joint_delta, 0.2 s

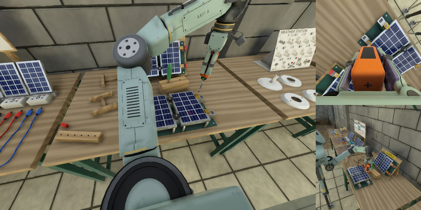R joints -5 116 74 77 -114 -109 -126, 633 -334 1084, -1 0 -100, -71 70 0, 41. Torso joints 612. Base. Head -11 49. Camera 233 -16 1339, 65 -13 -75, -20 -98 0

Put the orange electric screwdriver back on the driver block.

R501518527433500494460490 B500500500
